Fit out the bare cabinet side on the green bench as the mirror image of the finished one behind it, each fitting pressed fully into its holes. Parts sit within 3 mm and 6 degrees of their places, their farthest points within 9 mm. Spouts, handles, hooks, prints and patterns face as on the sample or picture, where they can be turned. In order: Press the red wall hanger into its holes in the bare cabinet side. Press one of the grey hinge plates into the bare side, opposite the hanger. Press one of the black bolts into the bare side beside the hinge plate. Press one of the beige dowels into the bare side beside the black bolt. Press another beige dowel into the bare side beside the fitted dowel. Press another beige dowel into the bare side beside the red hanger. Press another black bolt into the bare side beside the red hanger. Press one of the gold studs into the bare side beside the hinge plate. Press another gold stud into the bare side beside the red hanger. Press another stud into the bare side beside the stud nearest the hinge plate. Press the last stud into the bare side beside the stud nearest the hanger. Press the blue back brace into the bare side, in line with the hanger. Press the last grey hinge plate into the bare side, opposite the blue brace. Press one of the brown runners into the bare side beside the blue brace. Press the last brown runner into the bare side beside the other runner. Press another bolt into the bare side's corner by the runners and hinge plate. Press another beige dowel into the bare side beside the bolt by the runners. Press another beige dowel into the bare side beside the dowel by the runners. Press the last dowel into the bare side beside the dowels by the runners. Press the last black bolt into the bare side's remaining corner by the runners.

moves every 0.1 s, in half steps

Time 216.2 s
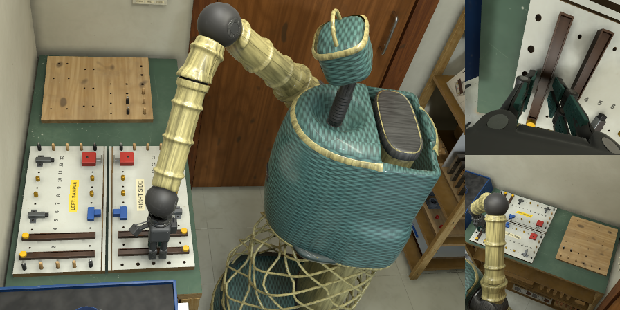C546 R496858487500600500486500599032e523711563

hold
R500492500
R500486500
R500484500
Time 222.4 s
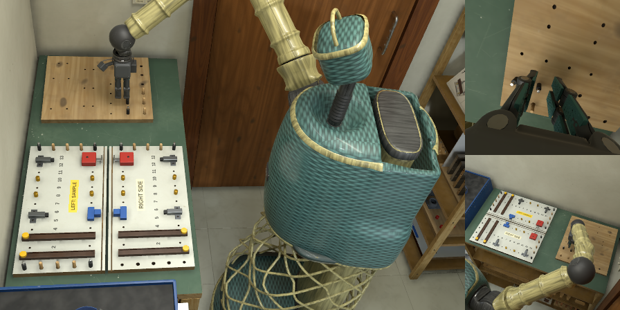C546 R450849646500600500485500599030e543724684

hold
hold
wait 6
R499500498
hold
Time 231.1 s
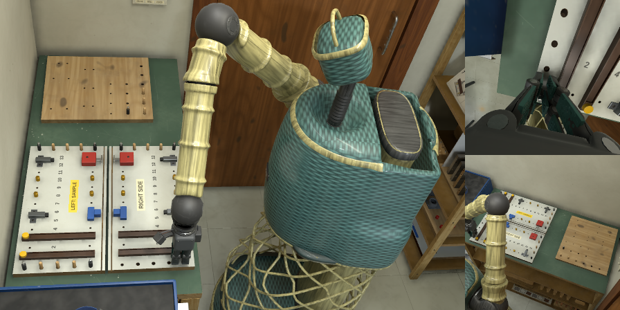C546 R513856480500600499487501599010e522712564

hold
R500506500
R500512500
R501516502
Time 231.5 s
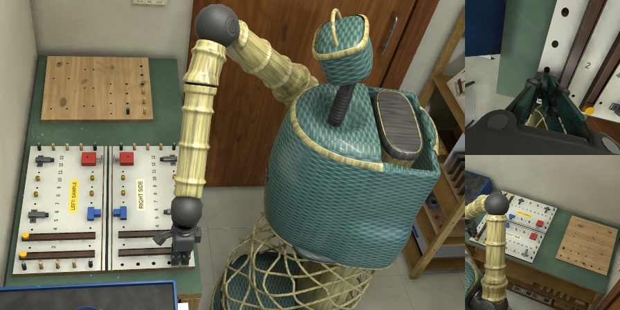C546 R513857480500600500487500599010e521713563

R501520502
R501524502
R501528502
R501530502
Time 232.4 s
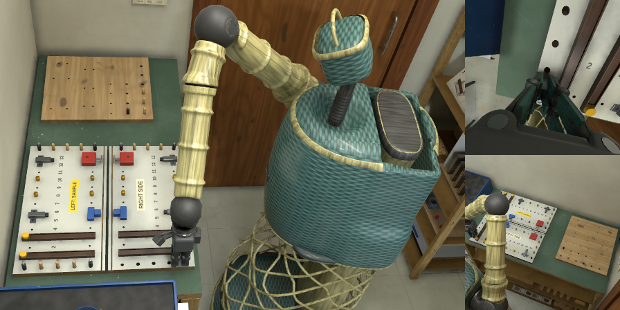C546 R513858480501600499487501599010e521713563

R501498502
R501496502
hold
hold
hold
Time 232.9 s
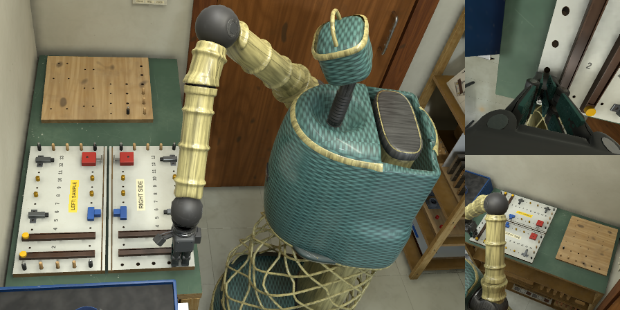C546 R513858480500600500487500599010e522713562

R501496502502498499513
hold
R498498501500500500500
hold
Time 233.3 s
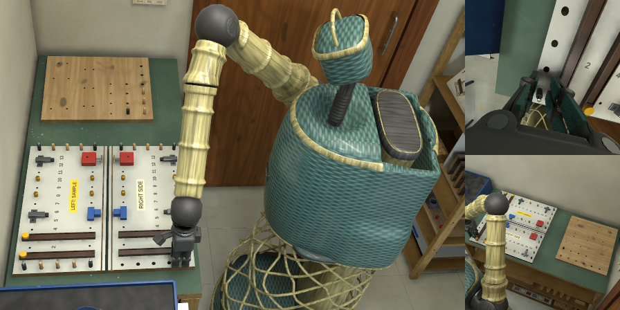C546 R513857480500600500487500599023e522713563

R500482500e500494513
R500452504e507482533
R495440528e509472554
R484452566e504470578
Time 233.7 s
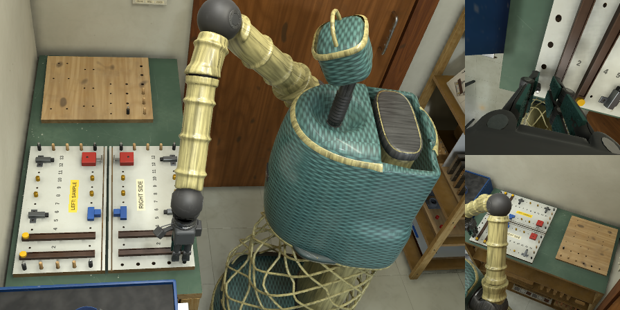C546 R513849483500600500487500599023e523709570

R473472592500500500507e498476592
R470490603e495482591
R472498607e497486591
R472500607e501490589
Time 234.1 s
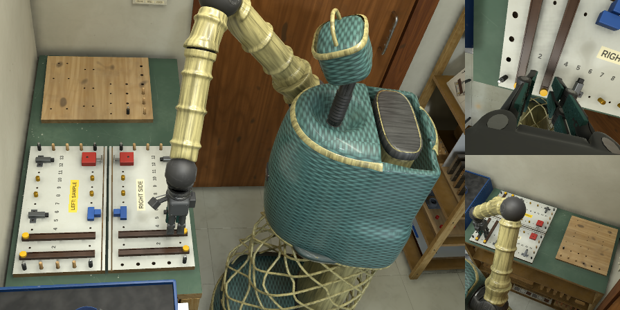C546 R507846504500600499487501599030e522705590

R472500607e503492589
R470500608e504494591
R470498608e507498592
R472500607e511500592
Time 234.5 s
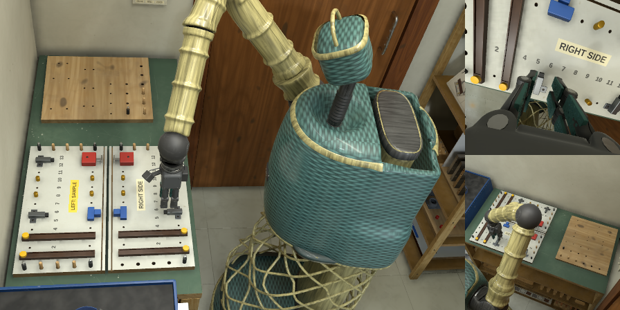C546 R500846528500600499487501599030e523704611

R472500607e513502591
R469498606e516504592
R471498605502498499500e520508591
R471500605e523510592
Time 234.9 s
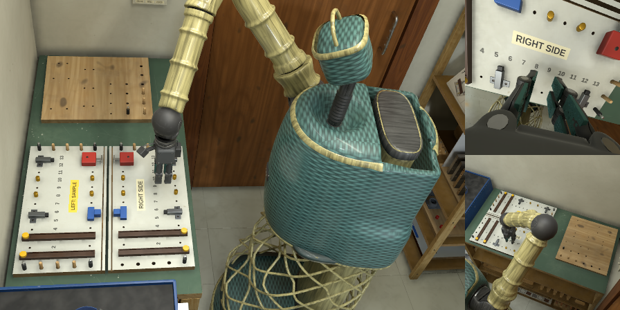C546 R494846551500600499486501599030e527705632

R470500608e527512590
R470498608e529514591
R471498605e532518587
R471498605e534520584
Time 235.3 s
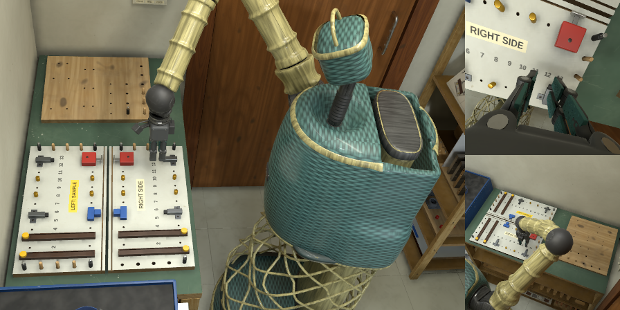C546 R487846575501600499486501599030e533709653

R470500608e538522582
R472500607e539524579
R470498608e540526576
R469496606e541526571
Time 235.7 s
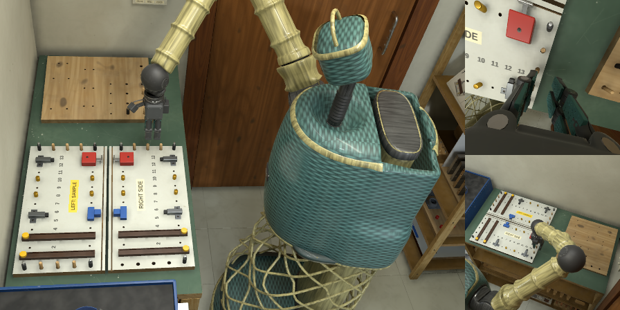C546 R481846598501600499486501599030e542715673

R469498606e541528567
R469500606e541530562
R469498606e539530559
R470498608e539530554
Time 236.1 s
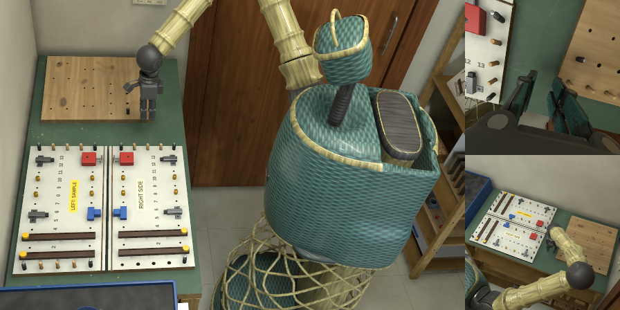C546 R475846621501600499486501599030e551722688

R470498608503498501500e537530551
R469496606e535532547
R468496604e531530540
R471498600e526530536
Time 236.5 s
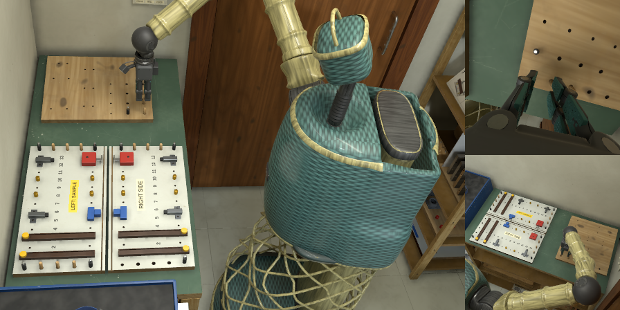C546 R468846645500600499485501599030e559730699

R474502590e520526528
R479508573e512522521
R485514547
R491518521
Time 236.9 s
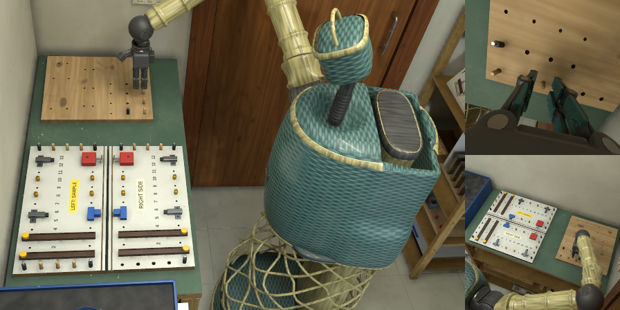C546 R464848661501600499485501599030e562736704

R496516505
hold
hold
hold
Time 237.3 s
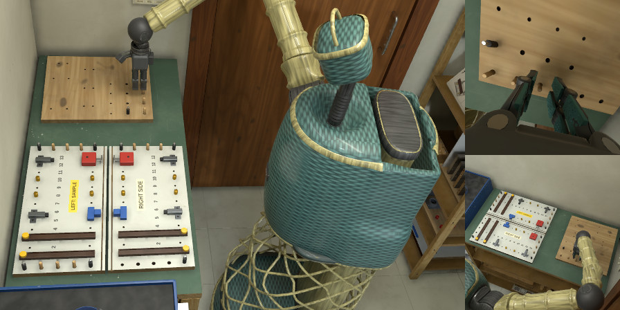C546 R464850662500600500485500599030e561736704

hold
hold
R499498498
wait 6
R503516496
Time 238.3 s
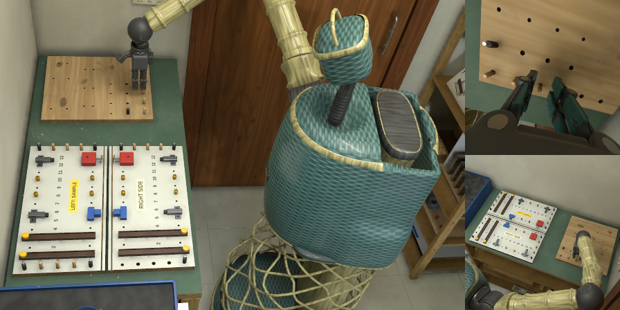C546 R463850661500600500485500599030e561736704

R504534495
R504536498e490514503
R500526500
R500514500
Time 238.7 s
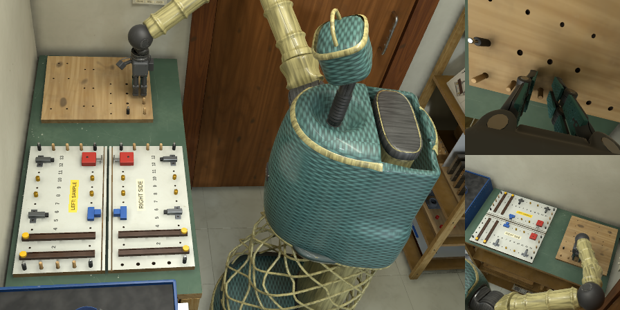C546 R464857661500600500485500599030e558738704

R502506499
R501502497
hold
hold
R500500500500500500470
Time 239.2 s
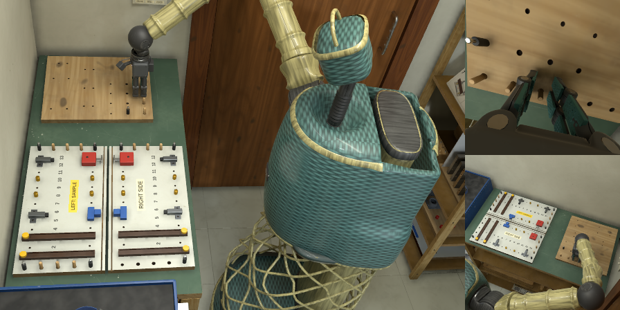C546 R464858661500600500485500599030e558738704

hold
hold
hold
hold
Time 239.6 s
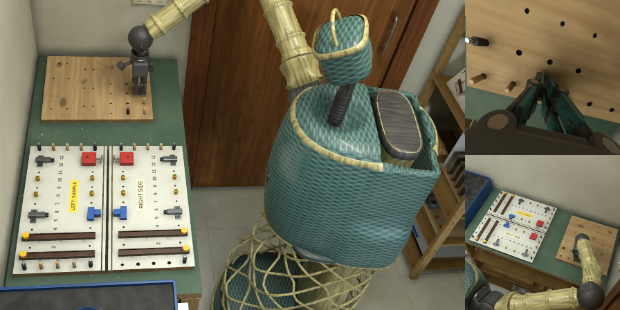C546 R464858661500600500485500599008e558738704

hold
R501486497
R501470497
R502454499e520488503
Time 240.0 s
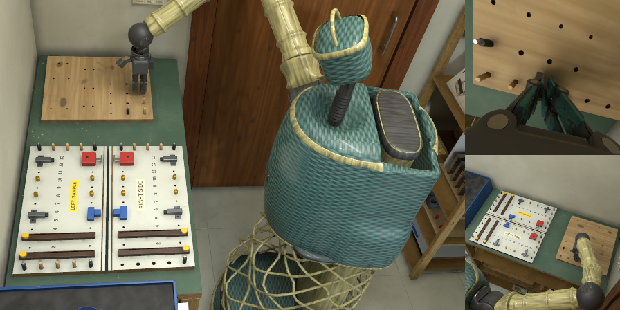C546 R464854661500600500485500599008e559737704

R503446494e522486502
R508446464e512474489
R514452431e497464474
R517470406e483462464
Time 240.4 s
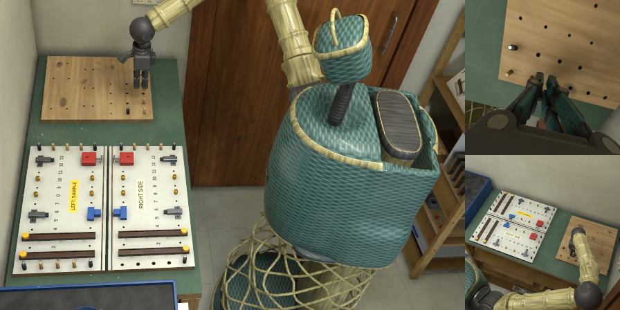C546 R466843651500600501485499599008e562732702

R520488395e471466459
R522500394e465468457
R520500395e463468454
R521500393e461470450
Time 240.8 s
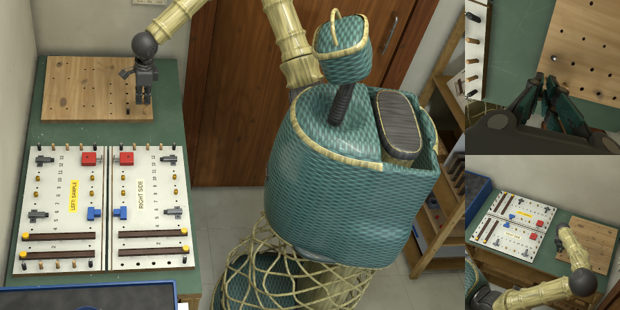C546 R471843629500600501485499599008e554723691

R521500393e460472447
R521500393e459470442
R522500394e459472438
R522502394e458474436
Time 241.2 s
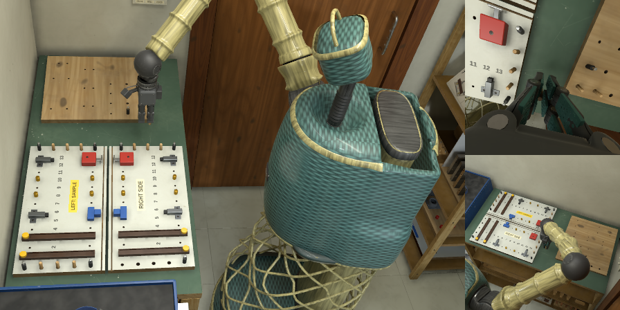C546 R476843606500600501485499599008e545716678

R521500393498502501500e458476432
R521500393e459476429
R521500393e460478426
R521500393e462480423
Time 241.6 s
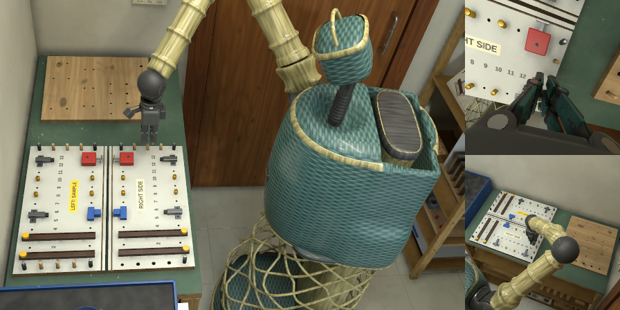C546 R480843582500600501486499599008e536710661

R521500393e465482419
R521500393e466484416
R521500393e468488417
R521500393e470490416
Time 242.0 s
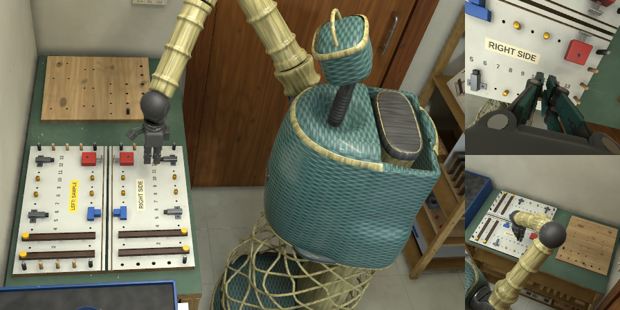C546 R485843559500600501486499599008e529706642

R521500393e474492414
R521500393e475494413
R522500394e478496414
R520500395e482498412
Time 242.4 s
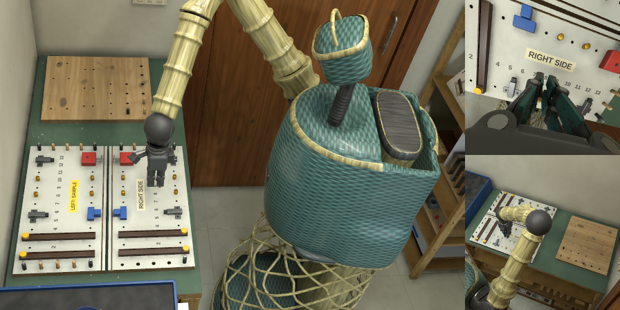C546 R490843536500600501486499599008e524705622

R522500394e484502413
R521500393e487504414
R521500393e489506413
R520500395e491508416
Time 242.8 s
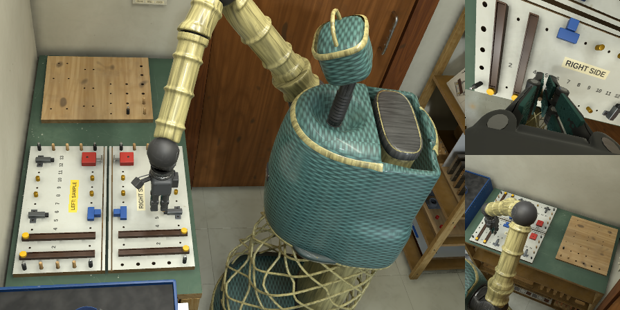C546 R495843513500600501486499599008e521705602

R520500395e493510417
R520500395e496512418
R523500396e499514419
R521506402e499518419
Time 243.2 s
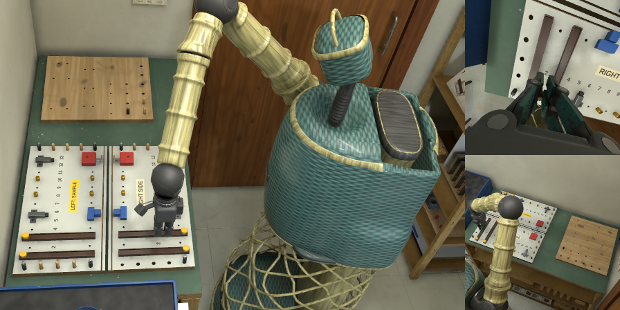C546 R500843490500600501486499599008e520708583

R517516411e497522424
R513532436
R508542464
R502538487
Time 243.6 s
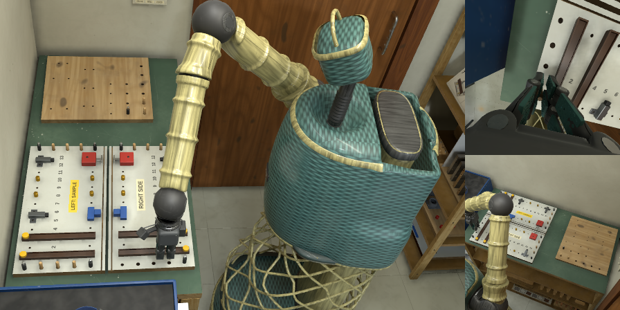C546 R502850478500600501486499599008e519713568

R501526497
R500512500
R500504500500502500500
hold
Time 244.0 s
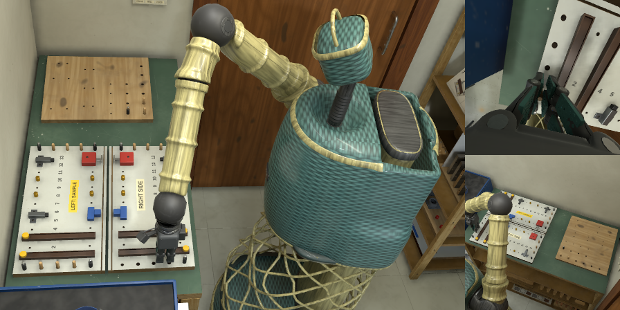C546 R502853478500600500487500599008e519714566

hold
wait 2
R501500502
R502500504
hold
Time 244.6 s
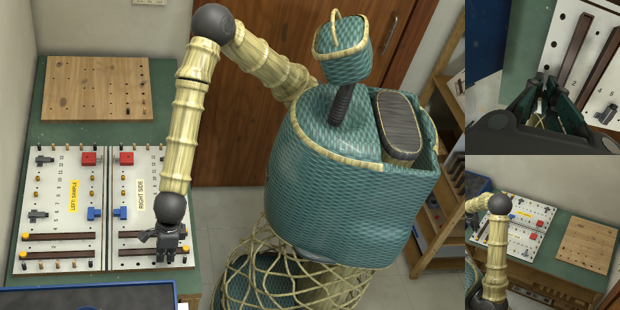C546 R502853479500600500487500599008e519714566

hold
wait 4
R497502499
R497506499
R499510498
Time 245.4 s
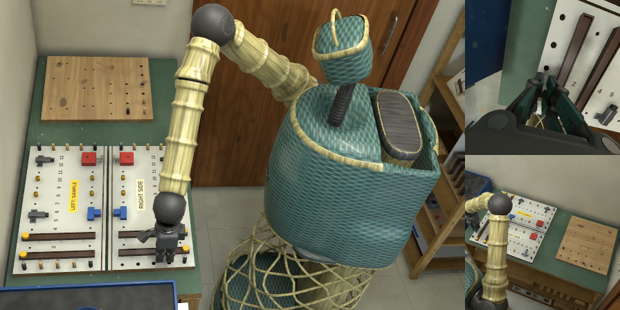C546 R502853478500600500487500599008e519715566

R500510500
R500510500
R500512500e493508499
R500510500
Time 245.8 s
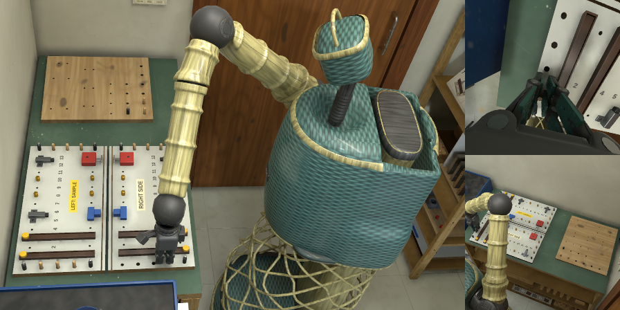C546 R502855478500600500487500599008e518716565

hold
hold
R500508500
hold
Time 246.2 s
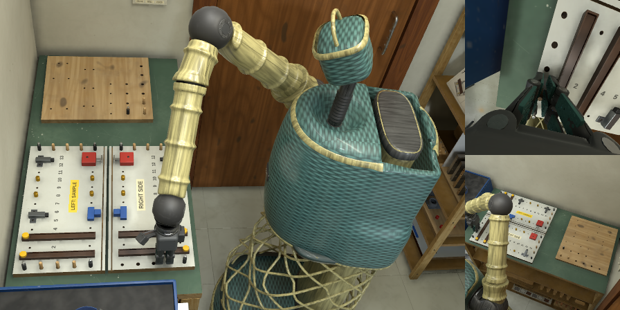C546 R502855478500600500487500599008e517716565

R500510500
R500514500
hold
R500514500498500501514
hold
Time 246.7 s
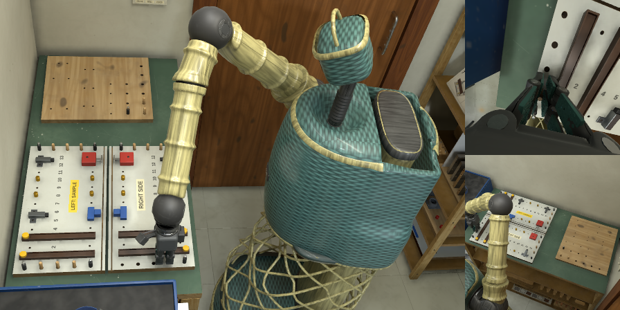C546 R502856478501600500486500599009e517716565

R500512500501500502500
hold
R502494499
R503482501
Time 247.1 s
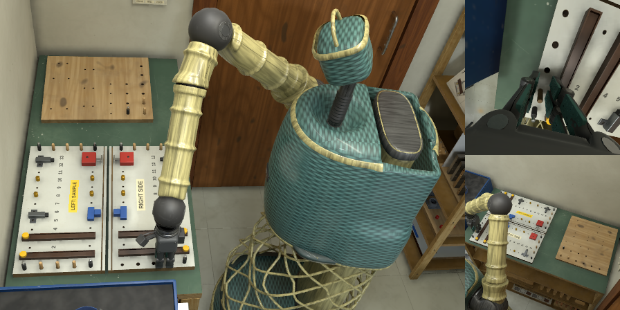C546 R502857478500600500486500599022e518717564

R500468500
R500464500
R500470500
R500484500
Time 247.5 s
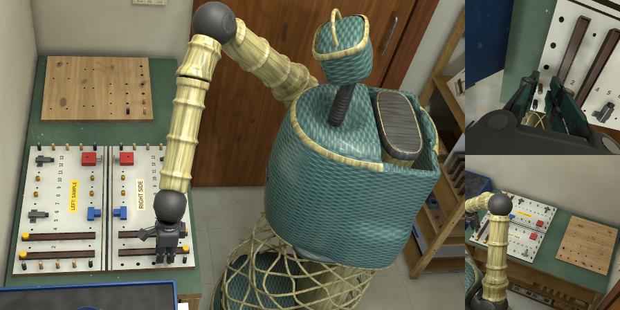C546 R502850478500600500486500599022e520713567

R500494500
hold
hold
R500500500500500500477
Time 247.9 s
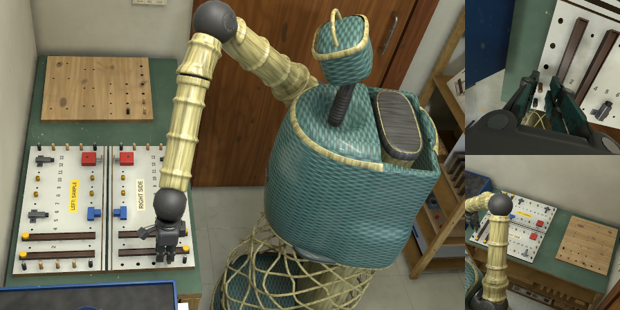C546 R502849478500600500486500599022e520713567

hold
hold
hold
R500502500
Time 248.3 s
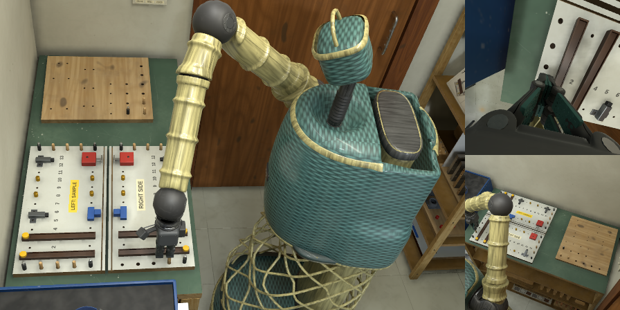C546 R502849478500600500486500599000e520713567

R500510500
R502518499e489512497
R502520499e489512497
R499522503e493510492
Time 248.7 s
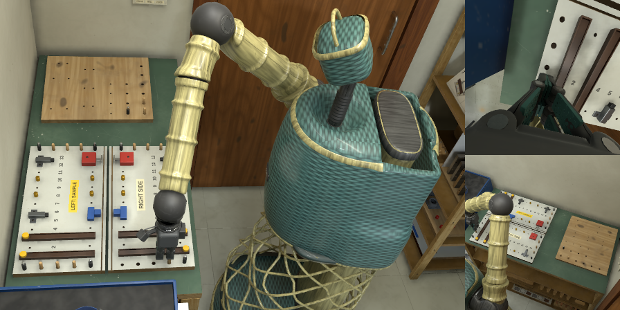C546 R502851478500600500487500599000e518714567

R499530503e495512487
R500534500e496512484
R500532500e498510483
R499502498500500500500
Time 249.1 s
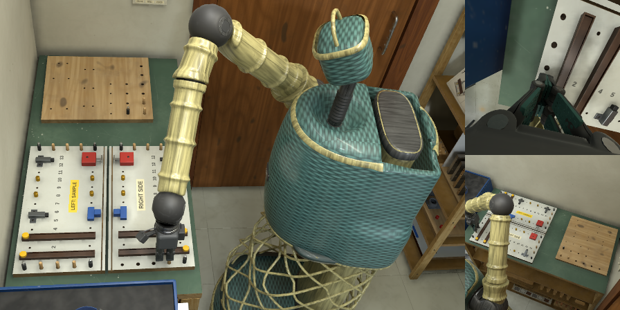C546 R502853478501600500487500599000e517716567

hold
hold
R500502500
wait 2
R501500502
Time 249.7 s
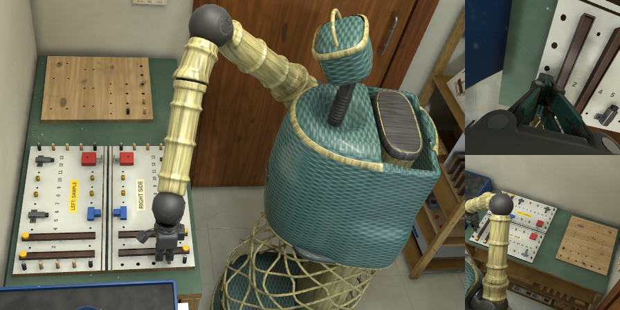C546 R502853478501600500487500599000e518716566

R501496502
R500482512
R495462528500500500530
R490462556e502474563
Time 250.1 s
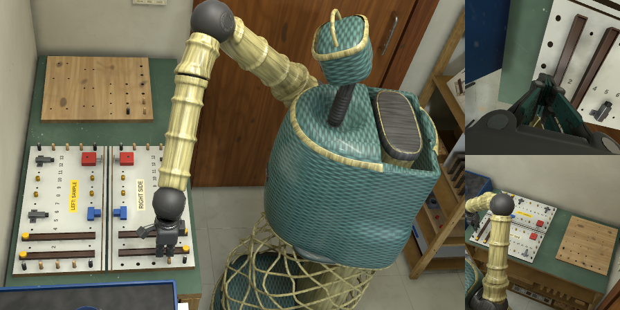C546 R502849481501600500486500599003e519713570

R483476585e499478581
R478492601e499482585
R477498604e500484584
R479498603e500486584
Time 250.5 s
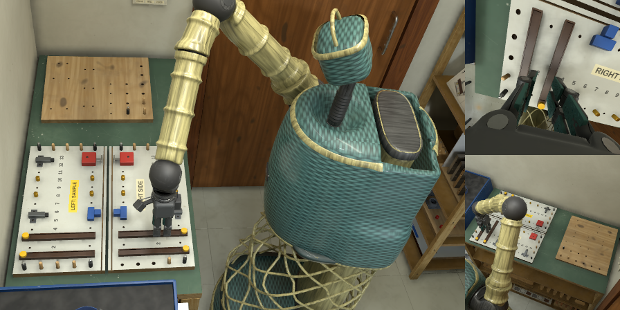C546 R497846502501600500487500599030e519708589

R479498603e503490585
R478500606e508492585
R478500606e510494586
R479500603e510496586
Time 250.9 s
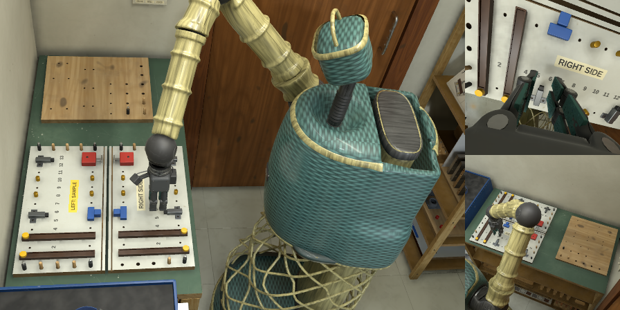C546 R492846524501600499486501599030e520706608

R479500603e513498586
R477500604e518500586
R477498604e519502585
R479498603503498501500e522504586
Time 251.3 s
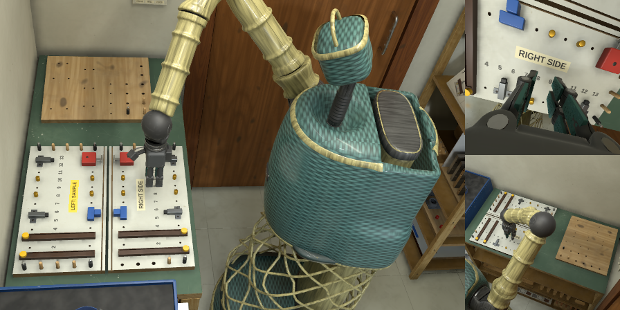C546 R488846547501600499486501599030e523707628

R479500603e524508585
R479500603e526510586
R477498604e530510584
R477498604e532514583
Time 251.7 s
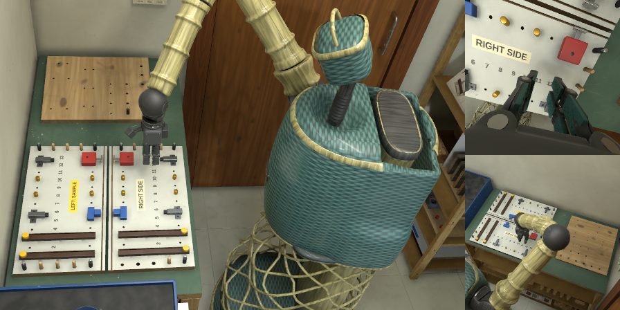C546 R483846570500600500485500599030e529709648

R479500603e535516581
R477500604e538518577
R477498604e540520576
R476498602e539522575
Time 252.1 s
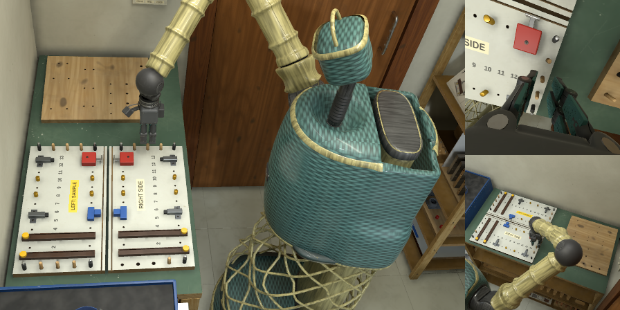C546 R478846593500600500485500599030e537714667

R477498604
R477498604
R477498604e543528566
R479498603
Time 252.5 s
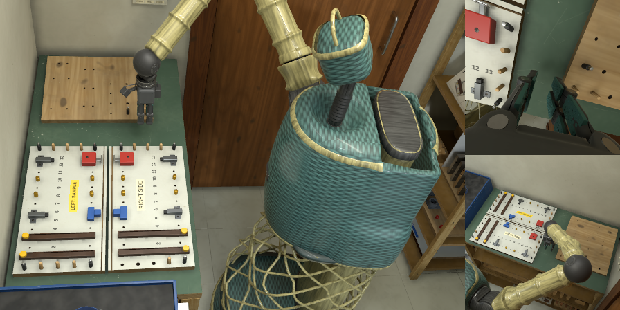C546 R473846616500600500485500599030e547720683

R477498604
R477498599e538530552
R478500594501500502500
R480506584
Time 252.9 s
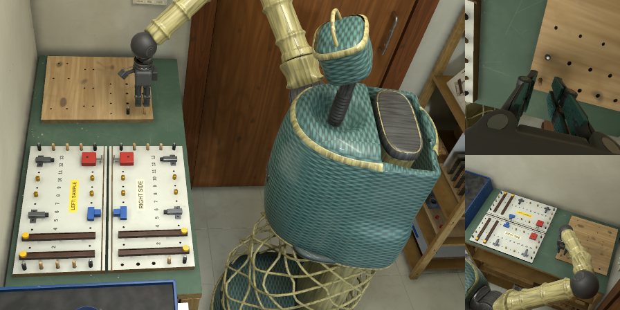C546 R469846638500600499485501599030e555727695

R485510568
R490514540
R494518515e494512506
R499514503
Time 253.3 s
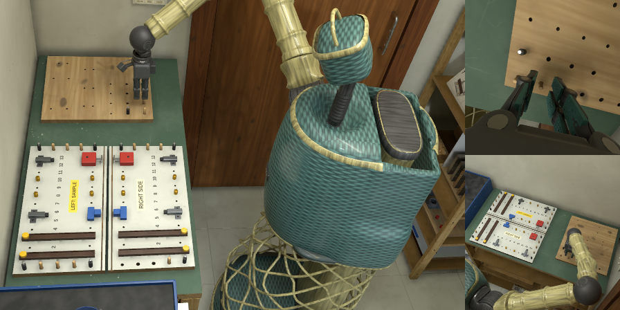C546 R466850648500600499485501599030e557731699

R500506500
hold
hold
hold
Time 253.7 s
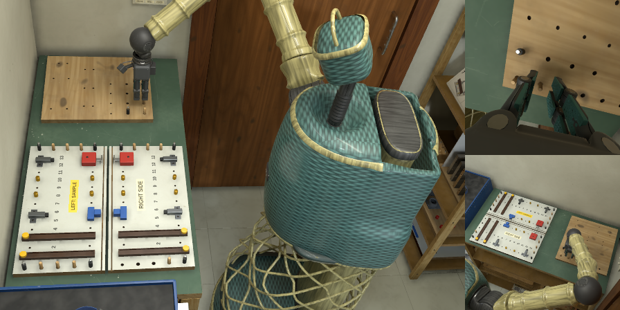C546 R466851648500600500485500599030e557731699

hold
hold
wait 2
R499514498
R498530496
